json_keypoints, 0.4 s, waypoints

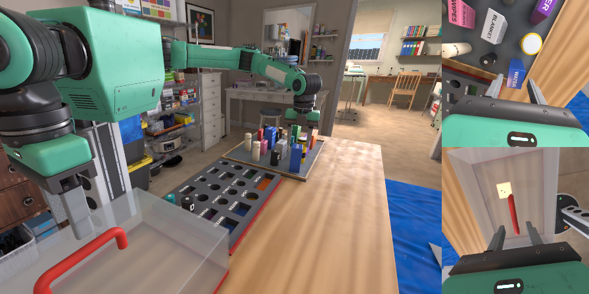R 364 -461 409, 0 1 -100, -97 25 0, 46. L 671 172 313, 0 0 -100, 100 -6 0, 54. Camera 627 -613 608, -29 88 -39, 95 31 -1
{"right": {"points": [363.8, -461.6, 528.8, 396.2, -469.1, 408.9, 332.2, -452.8, 408.8]}, "left": {"points": [671.2, 172.0, 432.8, 708.1, 169.7, 312.7, 634.0, 174.2, 312.8]}}

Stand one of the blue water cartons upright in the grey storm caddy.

{"right": {"points": [364.1, -461.5, 528.8, 396.4, -469.0, 408.9, 332.5, -452.7, 408.8]}, "left": {"points": [670.3, 170.4, 401.6, 707.2, 168.5, 281.6, 633.1, 172.9, 281.7]}}
